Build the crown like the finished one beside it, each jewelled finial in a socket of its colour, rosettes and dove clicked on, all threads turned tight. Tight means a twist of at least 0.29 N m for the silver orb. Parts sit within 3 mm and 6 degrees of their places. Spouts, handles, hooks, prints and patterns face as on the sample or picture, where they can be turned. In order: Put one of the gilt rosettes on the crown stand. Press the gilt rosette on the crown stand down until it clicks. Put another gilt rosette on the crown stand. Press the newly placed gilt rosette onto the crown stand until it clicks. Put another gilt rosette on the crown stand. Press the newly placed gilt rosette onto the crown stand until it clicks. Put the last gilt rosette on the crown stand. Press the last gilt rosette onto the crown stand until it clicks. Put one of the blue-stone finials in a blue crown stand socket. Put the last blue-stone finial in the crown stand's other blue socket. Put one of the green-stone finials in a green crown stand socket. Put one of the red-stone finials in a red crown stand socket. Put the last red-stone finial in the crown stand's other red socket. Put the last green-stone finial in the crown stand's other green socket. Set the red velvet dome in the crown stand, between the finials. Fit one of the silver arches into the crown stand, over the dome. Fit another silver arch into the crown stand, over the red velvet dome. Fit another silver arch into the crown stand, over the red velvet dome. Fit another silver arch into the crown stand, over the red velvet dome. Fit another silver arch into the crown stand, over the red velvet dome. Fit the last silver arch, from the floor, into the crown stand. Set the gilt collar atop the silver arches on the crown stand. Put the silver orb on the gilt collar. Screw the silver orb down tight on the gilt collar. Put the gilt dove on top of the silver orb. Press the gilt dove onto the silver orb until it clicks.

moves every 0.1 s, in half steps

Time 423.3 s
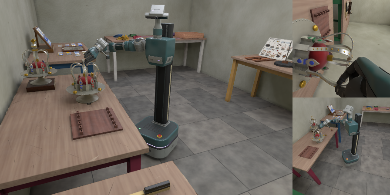C524 R394590587426555462539488409000t515538624i516553625m507545563r490543556l478541551e408583707

R502516500
R502518500m500500499r500501499
R504518499
R503518497
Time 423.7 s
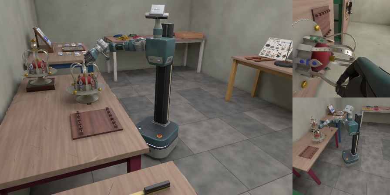C524 R394592587426555462539488409000t514539624i517552625m507545563r490543556l478541551e408584707

R503518497
R502516500
Rt507523490
hold
